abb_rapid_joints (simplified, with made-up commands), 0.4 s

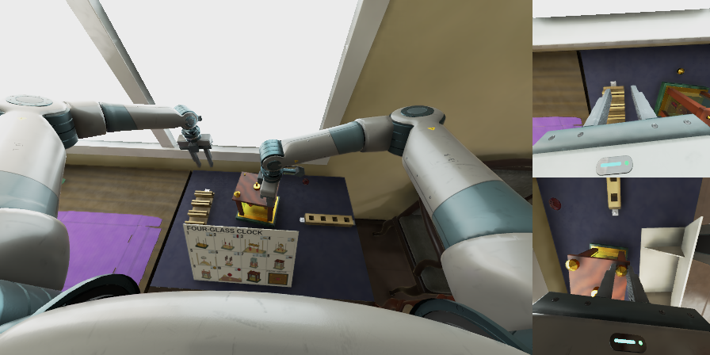R joints 80 15 -105 111 -106 77 19, 468 10 1005, 0 0 -100, -99 17 0, 25. L joints 85 42 -113 83 90 -63 -132, 656 332 977, 0 0 -100, 11 -99 0, 46. Torso joints 914. Base. Camera 130 7 1629, 58 4 -81, 7 -100 0
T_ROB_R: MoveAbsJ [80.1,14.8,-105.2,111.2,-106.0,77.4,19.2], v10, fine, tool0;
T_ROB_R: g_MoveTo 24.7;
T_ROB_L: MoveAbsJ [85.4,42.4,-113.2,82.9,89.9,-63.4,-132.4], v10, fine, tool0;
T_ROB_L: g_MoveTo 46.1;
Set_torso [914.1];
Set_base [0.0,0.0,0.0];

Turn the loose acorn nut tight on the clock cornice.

T_ROB_R: MoveAbsJ [76.0,15.5,-100.6,110.8,-108.0,81.8,61.5], v50, fine, tool0;
T_ROB_R: g_MoveTo 0.0;
T_ROB_L: MoveAbsJ [85.2,42.3,-113.2,82.8,89.8,-63.2,-132.4], v10, fine, tool0;
Set_torso [915.9];
Set_base [0.1,0.1,0.0];
